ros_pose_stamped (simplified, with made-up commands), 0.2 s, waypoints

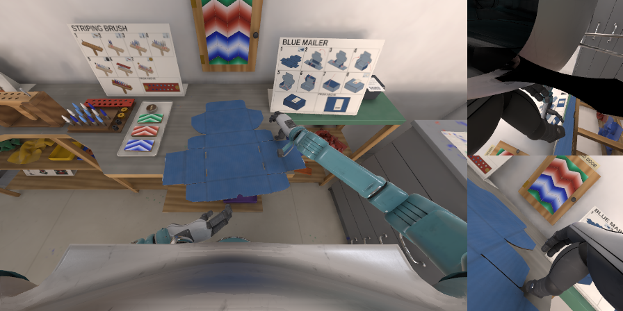R 592 -177 33, 48 14 -86, 83 23 50, 60, tips 15 10 124, 21 84 125, 4 84 125. L 234 45 59, 67 -49 -56, 3 77 -63, 60, tips 15 -9 124, 21 -84 126, 4 -84 125. Base. Head 0 57. Camera 128 0 539, 54 0 -84, 0 -100 0
right_pose: {position: {x: 0.5919, y: -0.1771, z: 0.0333}, orientation: {x: 0.584, y: 0.768, z: 0.209, w: 0.157}}
right_gripper: {position: 0.0596}
right_thumb: {thumb_x: 0.0147, thumb_y: 0.0098, thumb_z: 0.1242}
right_index: {index_x: 0.0211, index_y: 0.0843, index_z: 0.1255}
right_middle: {middle_x: 0.0042, middle_y: 0.0843, middle_z: 0.1253}
left_pose: {position: {x: 0.2344, y: 0.0452, z: 0.0594}, orientation: {x: -0.106, y: 0.876, z: -0.320, w: 0.344}}
left_gripper: {position: 0.0605}
left_thumb: {thumb_x: 0.0152, thumb_y: -0.0087, thumb_z: 0.1244}
left_index: {index_x: 0.0210, index_y: -0.0841, index_z: 0.1258}
left_middle: {middle_x: 0.0043, middle_y: -0.0843, middle_z: 0.1254}
base: {forward: 0.0000, left: 0.0000, turn_left: 0.000}
head: {pan: 0.002, tilt: 0.999}

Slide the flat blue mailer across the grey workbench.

right_pose: {position: {x: 0.5848, y: -0.1748, z: 0.0334}, orientation: {x: 0.585, y: 0.768, z: 0.208, w: 0.157}}
right_gripper: {position: 0.0602}
right_thumb: {thumb_x: 0.0149, thumb_y: 0.0088, thumb_z: 0.1243}
right_index: {index_x: 0.0211, index_y: 0.0846, index_z: 0.1255}
right_middle: {middle_x: 0.0041, middle_y: 0.0846, middle_z: 0.1258}
left_pose: {position: {x: 0.2344, y: 0.0452, z: 0.0593}, orientation: {x: -0.106, y: 0.876, z: -0.320, w: 0.344}}
left_gripper: {position: 0.0603}
left_thumb: {thumb_x: 0.0151, thumb_y: -0.0083, thumb_z: 0.1244}
left_index: {index_x: 0.0210, index_y: -0.0843, index_z: 0.1253}
left_middle: {middle_x: 0.0043, middle_y: -0.0844, middle_z: 0.1253}
base: {forward: 0.0000, left: -0.0001, turn_left: 0.000}
head: {pan: 0.003, tilt: 0.998}
